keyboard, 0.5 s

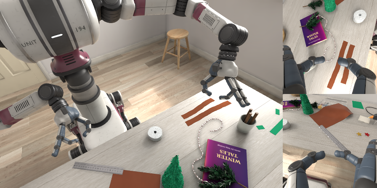R -297 531 323, 52 57 -63, -71 -13 -70, 22, tips 0 -20 129, 23 101 131, 0 19 131, -23 101 131. L 244 459 430, -23 84 -48, -67 22 71, 30, tips 0 28 128, 23 -101 131, 0 -20 130, -23 -101 131. Camera 1351, -7 69 72, 99 11 0

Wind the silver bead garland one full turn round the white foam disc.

R> x1 L> d8 f56 s52 i13 e9 l8 x12 thumb 0 -5 -2 index 0 2 1 middle 0 7 -2 ring 0 2 1
